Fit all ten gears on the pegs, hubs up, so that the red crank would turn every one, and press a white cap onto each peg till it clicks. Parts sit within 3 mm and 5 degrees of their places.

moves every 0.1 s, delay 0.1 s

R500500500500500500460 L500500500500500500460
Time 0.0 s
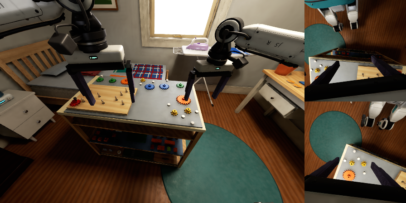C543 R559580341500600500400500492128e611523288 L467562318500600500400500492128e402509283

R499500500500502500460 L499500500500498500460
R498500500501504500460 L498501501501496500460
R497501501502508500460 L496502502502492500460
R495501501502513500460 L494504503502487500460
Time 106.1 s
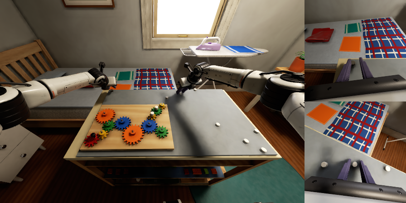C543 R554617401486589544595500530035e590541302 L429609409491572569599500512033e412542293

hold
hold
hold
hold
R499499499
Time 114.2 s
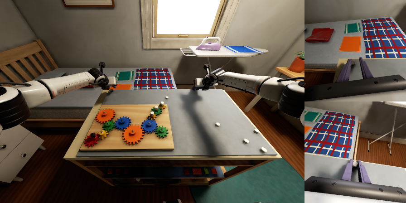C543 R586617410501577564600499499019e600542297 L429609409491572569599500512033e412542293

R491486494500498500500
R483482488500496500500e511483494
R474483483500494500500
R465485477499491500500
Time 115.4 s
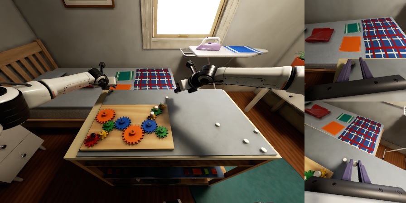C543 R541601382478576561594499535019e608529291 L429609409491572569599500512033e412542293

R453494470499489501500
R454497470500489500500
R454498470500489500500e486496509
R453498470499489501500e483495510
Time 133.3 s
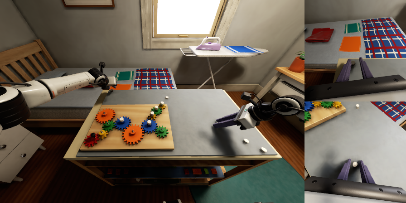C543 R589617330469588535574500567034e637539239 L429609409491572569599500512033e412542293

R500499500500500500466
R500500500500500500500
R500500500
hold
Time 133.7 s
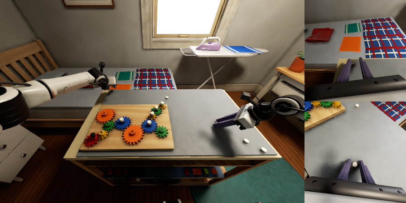C543 R589617330469588535574500567034e637539239 L429609409491572569599500512033e412542293

hold
hold
R499498500
R494490499500499500500
R486483498500498500500
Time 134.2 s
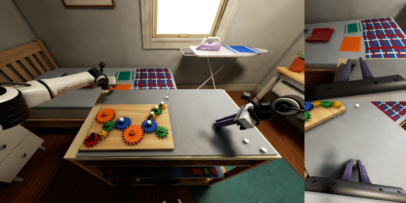C543 R589617330469588535574500567019e637539239 L429609409491572569599500512033e412542293

R473481496500496500500
R461482494500495500500
R453484493500494500500
R448487492499493501500e493491526
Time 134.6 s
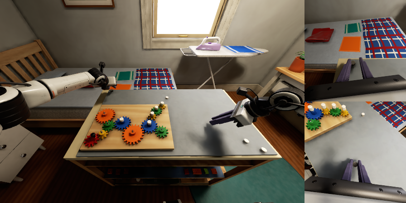C543 R578609329467588533571499571019e637538242 L429609409491572569599500513033e412542293

R447489492499493501500e491487530
R447490492500493500500e489487534
R448492492501493500500e485485536
R447493491500493501500e483486537
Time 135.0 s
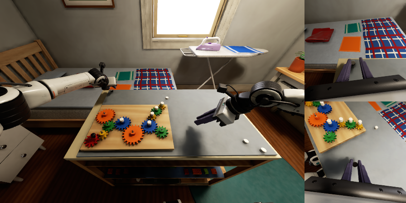C543 R555604326464589529563500578019e633533255 L429609409491572569599500512033e412542293

R447493492500492501500e477487540
R447495491500492501500e475487539
R448496492500493501500e469487539
R447496492500493501500
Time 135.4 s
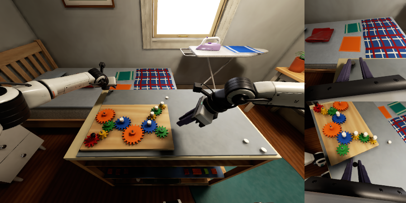C543 R532602323461589525554500584019e624526273 L429609408491572569599500513033e412542293

R447496492500493500500
R448496492500493500500
R448497492500493501500
R448498492500493501500e456495527
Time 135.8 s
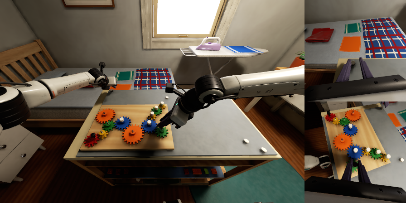C543 R511600320459589521546500589019e607522290 L429609409491572569599500513033e412542293

R448499492501493501500e454494523
R450500492501493501500e455498519
R458502493500494501500e463502514
R469503495500496501500
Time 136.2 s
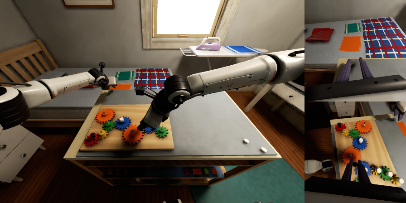C543 R488600317457589517536500593019e587520301 L429609409491572569599500513033e412542293

R482503497500498501500
R493503499
hold
R500501501
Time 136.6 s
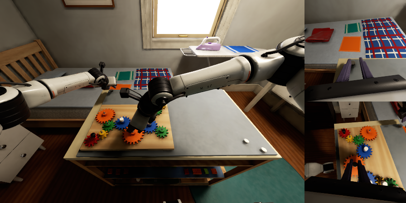C543 R476601315455588514531500595019e579521304 L429609409491572569599500513033e412542293

hold
R500500500
hold
R500501500
R500504500
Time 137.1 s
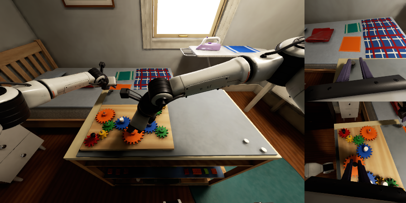C543 R476601315455588514531500595019e579522304 L429609409491572569599500512033e412542293

R500507500501500500500
R500508500
R500508500
R500509500
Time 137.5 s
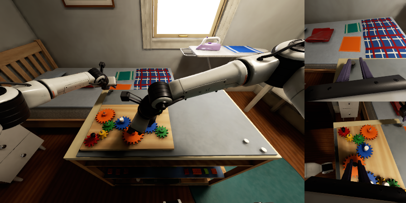C543 R476604315455588515531499595019e578523305 L429609409491572569599500512033e412542293

R500509500
R501509499
R501503499
R501498499
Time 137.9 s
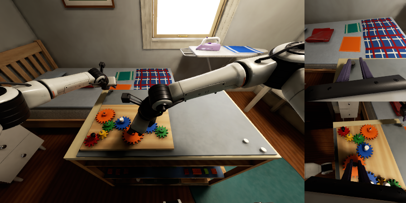C543 R476605315455588515531499595019e578524305 L429609409491572569599500512033e412542293

R501497499
hold
hold
hold
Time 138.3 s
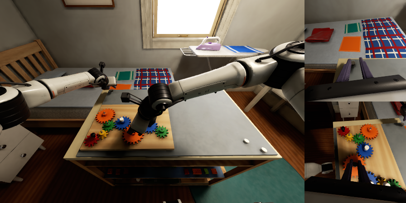C543 R476605315455588515531500595019e578524305 L429609408491572569599500512033e412542293

R501496499500500500511
hold
hold
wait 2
R500500500
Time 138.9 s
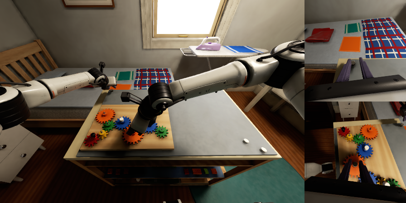C543 R476604315455588515531500595030e578523305 L429609409491572569599500512033e412542293

R500499501
R502493500
R507487500
R518485501500502500500e517489493
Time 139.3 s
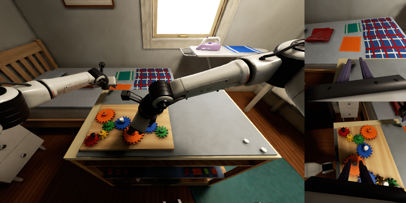C543 R477602315455588515531500595030e579523304 L429609409491572569599500512033e412542293

R530486502500505500500e527489489
R542488502500507500500e540491483
R551490502499507499505
R555493501499508499500
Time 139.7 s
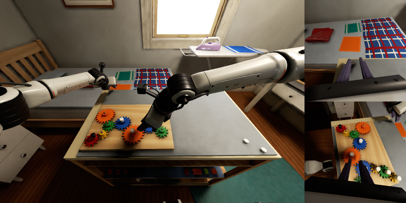C543 R489597315456588518537499593030e591518299 L429609409491572569599500512033e412542293

R556495500500508500500
R556497499500508500500
R556499499500508499500e544508459
R555502499499508499500e541510455
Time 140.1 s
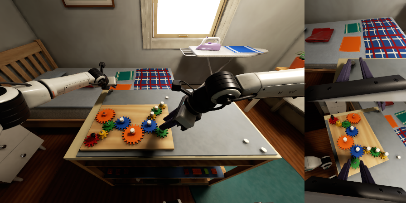C543 R516594315459588524549500587035e614521284 L429609409491572569599500512033e412542293

R555503498499509499500e538515451
R556505496500509499500
R556506496500508499500
R556507496499508499500
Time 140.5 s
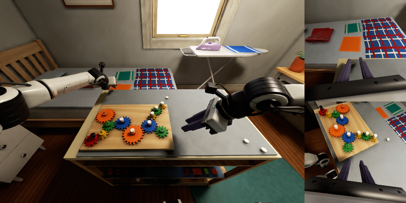C543 R537595313462588528559500581035e631528261 L429609409491572569599500512033e412542293

R556508495499508499500
R556509494500508499500
R556509493500509499500
R556510492499509499500e498524446
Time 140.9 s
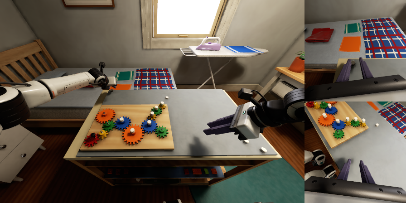C543 R565598310466588533570500572035e637540235 L429609409491572569599500512033e412542293

R555510492499508499500e494523451
R555510491500508499500e490519457
R555510490500509499500e489513460
R555510489499509499500e489510467
